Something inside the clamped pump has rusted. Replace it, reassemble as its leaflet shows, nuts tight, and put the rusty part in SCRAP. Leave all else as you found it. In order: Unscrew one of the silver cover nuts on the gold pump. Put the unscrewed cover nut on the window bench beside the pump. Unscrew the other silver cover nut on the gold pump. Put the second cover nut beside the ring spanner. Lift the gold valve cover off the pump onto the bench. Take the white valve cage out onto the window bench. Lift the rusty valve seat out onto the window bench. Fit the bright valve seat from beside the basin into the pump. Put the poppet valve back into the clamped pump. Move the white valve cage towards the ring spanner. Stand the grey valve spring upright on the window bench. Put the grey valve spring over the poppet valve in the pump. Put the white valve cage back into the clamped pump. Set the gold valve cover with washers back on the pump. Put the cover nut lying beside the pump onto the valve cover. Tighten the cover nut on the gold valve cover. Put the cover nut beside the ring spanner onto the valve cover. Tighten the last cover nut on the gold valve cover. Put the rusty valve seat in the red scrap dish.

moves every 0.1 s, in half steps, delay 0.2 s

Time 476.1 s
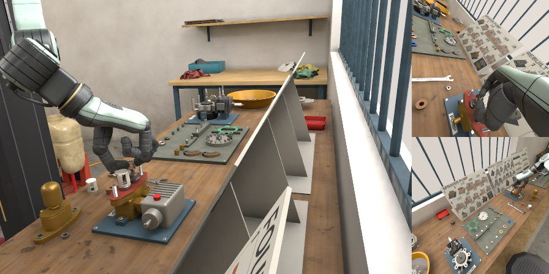C518 R463569402507600503593493537002t522540629i525568630m508554578r486551569e396511462

hold
R502500499
R500502500
R501502502
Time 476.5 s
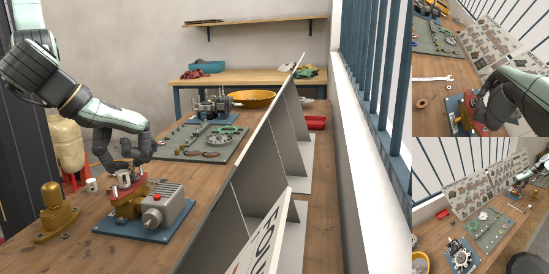C518 R463569402507600503593493537002t522540629i525568630m508554578r486551569e396511462

hold
R500500500
hold
Rt501504498i500497499
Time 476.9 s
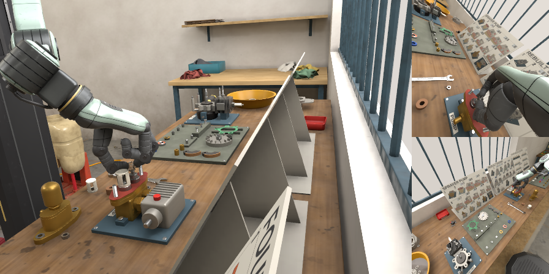C518 R463569402507600503593493537002t522540629i525568630m508554578r486551569e396511462

hold
hold
R500502500
R498504501
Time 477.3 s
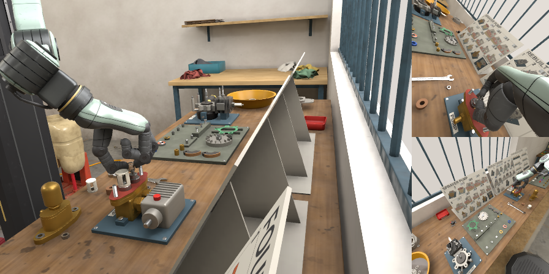C518 R463569402507600503593493537001t522541629i524569630m508554578r486551569e396511462

R498506501
R500506500
R500504500
R501502502
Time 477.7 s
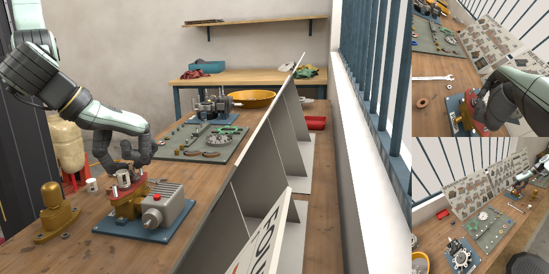C518 R463570402507600503593493537001t522541629i524569630m508554578r486551569e396511462

R501502502
hold
hold
hold
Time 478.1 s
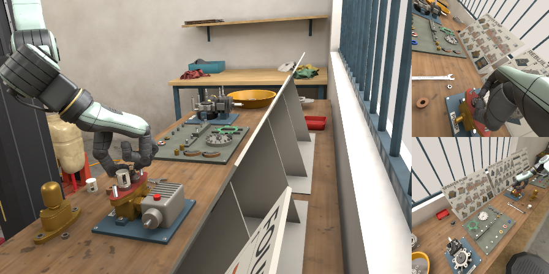C518 R463571402507600503593493537001t522541629i524569630m508554578r486551569e396511462

hold
Rt500502499i500498499
R500500500t501500500i500499500
Rt500499500i500501500
Rt500499500
Rt500499500i500501500
Rt500499500i500502500
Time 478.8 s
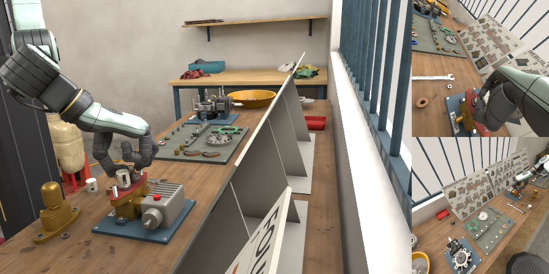C518 R463571402507600503593493537004t523539629i524570631m508554578r486551569e396511462

Rt500495500i499506500m500500501
Rt500494500i499508499m500499505r500498505
Rt500496500i499506500m500500507r501498507
Rt500499500m500500507r501498507
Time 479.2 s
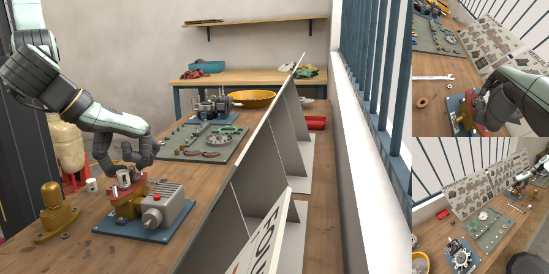C518 R463571402507600503593493537010t522535629i524576630m508553580r486551571e396511462

Rt500501500m500499506r500499505
Rm500499504
Rm500500502r500500502
Rm500500501
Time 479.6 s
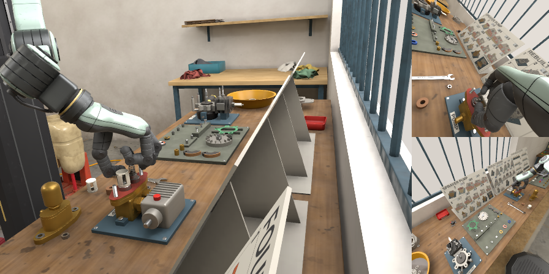C518 R463571402507600503593493537012t522534629i523578631m508552589r486548579e396511462

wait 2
R500492500
R500480500
R500468500
R500458500
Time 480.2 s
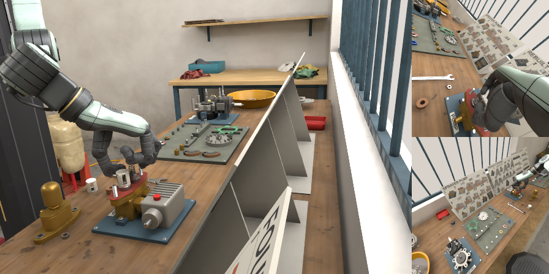C518 R463569402507600503593493537012t522534629i523578631m508552589r487549579e396511462

R500454500
R500454500
R500466500
R500486500
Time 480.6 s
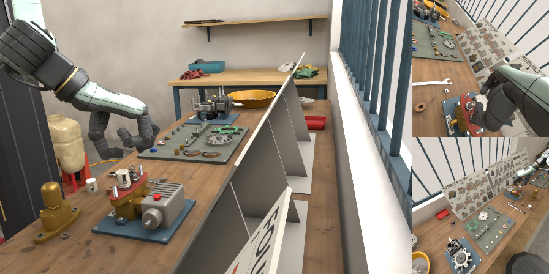C518 R463559402507600502593493537012t522534629i523578631m508552589r487549579e396511462

hold
R500500500
hold
Rt500499501i500501502m500500501
Rt500493509i499511512m499501511
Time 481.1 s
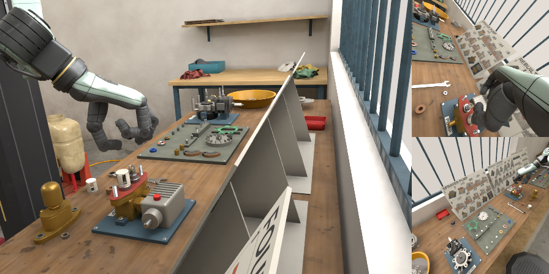C518 R463557402507600503593493537012t522534629i523578631m508552589r487549579e396511462

Rt500477519i501527519m498517541
Rt500466518i505539515m499544555
Rt498465509i505530505m501568543
Rt498477500i506513499m502548517
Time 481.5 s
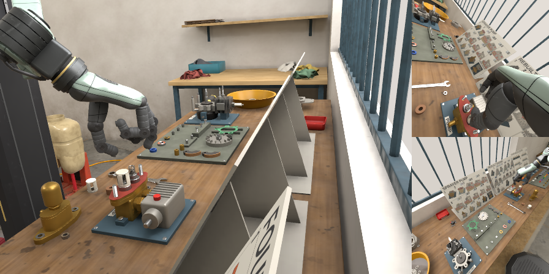C518 R463557402507600503593493537058t522512648i524609651m506569632r487549579e396511462

Rt498488498i504505499m502529502
Rm501512500
hold
hold
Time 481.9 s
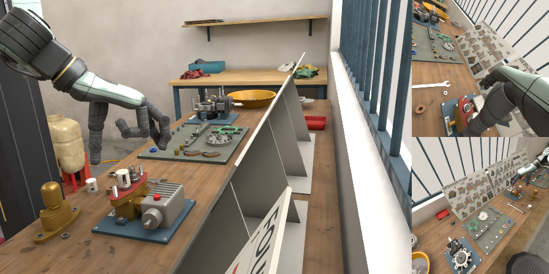C518 R463557402507600503593493537115t520488648i530622650m508623650r487549579e396511462

R493502505501504502500t500501500i501500500m500499500
R485504511501508502500t500504501i500496500m500495500
R472508521500514500500t500507501i500493500m500492500
R460510528500520500500t500509501i500492499m500490500
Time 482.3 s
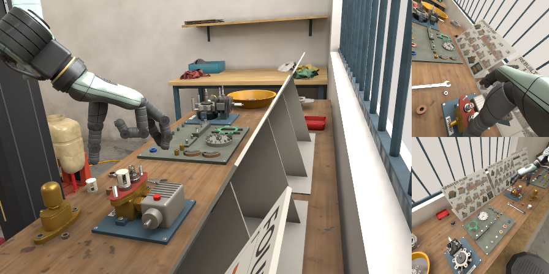C518 R461558403506600503594494534113t520489648i531620651m508624650r487549579e395512463

R452514534500524500500t500510500m500490499
R452514534501526502500t499511500i500494499m500490500
R452514534501526502500t499511500i500493500m500490500
R452514534501526502500t500511500i500490500m500489500
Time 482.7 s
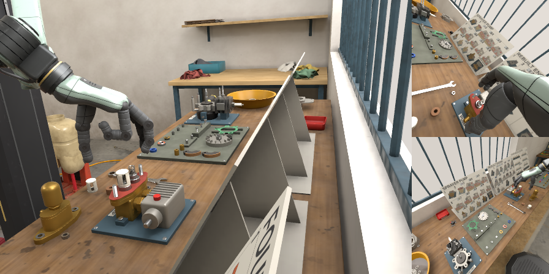C518 R451560410506600501598494517090t520502649i530611650m508611650r487549579e387523476

R452516536501524502500t500511500i500490500m500489500
R452514534501524502500t500510500i500490500m500489500
R453514533501524502500t500509500i500490500m500489500
R453514533499526503500t500509500i500489500m500489500
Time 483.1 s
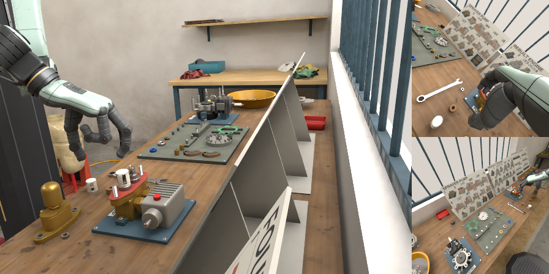C518 R441563417506600500600494497063t519515649i530598650m508597650r487549579e379531491

R452516534499526503500t500509500i500495500m500495500
R454520535501524502500t500502500i500495500m500496500
R458528529501522502500t500503500i500496500
R466534523501518502500i500498500m500498500
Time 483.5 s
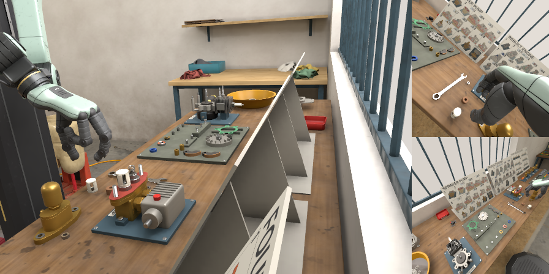C518 R430567425505600499597495478043t519525649i530588650m508587650r487549579e373535506

R480532515500510500500t501506499i500497499m500496499r500500497
R492526506t500501500i500499500m500499500r500500501
R498514501m500501500r500500501
R501504502501500502500i500501500
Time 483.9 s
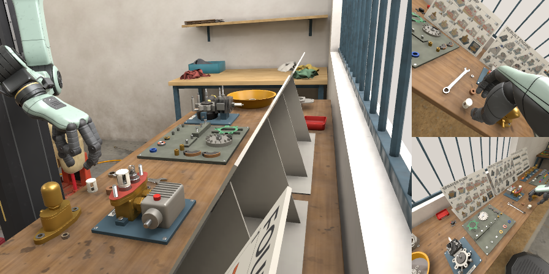C518 R425573428505600499595495469036t520528649i530584650m508583649r487549578e370536514

R501500502
R500500500
hold
hold
R508512503
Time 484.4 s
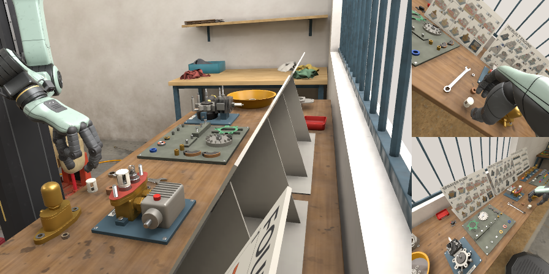C518 R425574428504600499595496469039t519527649i530585650m508585650r487549580e370536514

R514524507
R515530509
R512530508497502499500
R508528503
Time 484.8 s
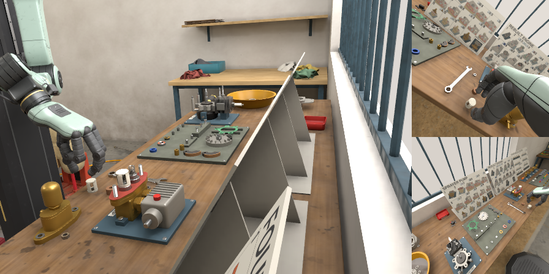C518 R427578429504600499595496469039t519527649i530585650m508585650r487549580e370536515

R503524501
R501522502
R500518500
R500510500
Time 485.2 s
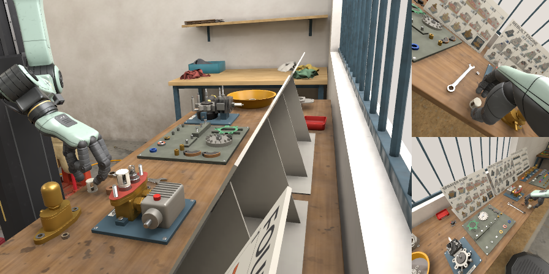C518 R428584430504600498595495468039t519527649i530585650m508585650r487549580e370537517

hold
hold
R500500500t500503500i500499500m500498500
Rt500506500i500496500m500495500
Rt500506500
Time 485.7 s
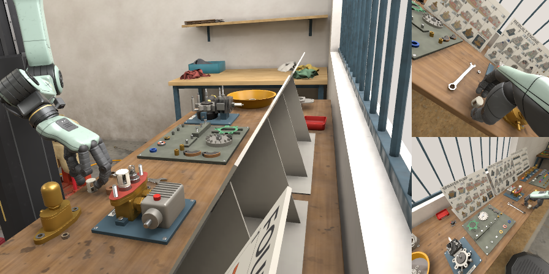C518 R428585430504600498595495468038t519527649i530585650m508585650r487549580e370537517

Rt500505500i500496500m500495500
Rt500505500i500496500m500495500
Rt500505500i500496500m500495500
Rt500505500i500496500m500495500
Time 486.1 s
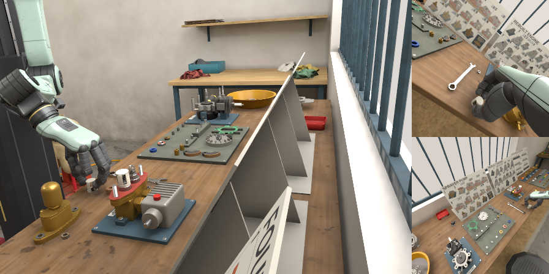C518 R428585430504600498595495468025t520535649i530580650m508578650r487549580e370537517

Rt500505500i500496500m500495500
Rt500500499i500496501m500500499
Ri500496500m500501499
Ri500495500
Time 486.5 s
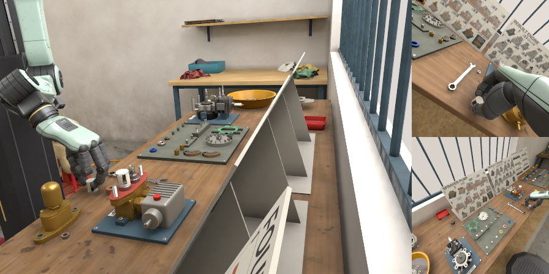C518 R428585430504600498595495468018t520538649i530575650m508575650r487549580e370537517

hold
Rt500504499i500498499m500499500r500500499
Rt500507499m500498500r500500496
Rt501506499
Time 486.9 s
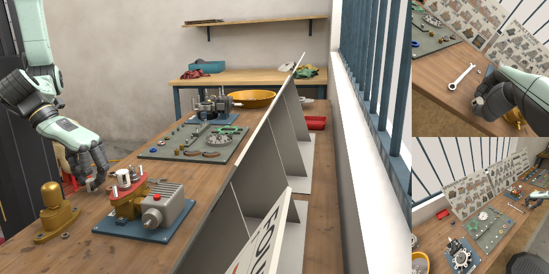C518 R428585430504600498595495468018t520536648i531571650m508576649r487549580e370537517

Rr500500496
Ri499497499m500497499r500500497
Rt500506498r500500497
Rr500500497
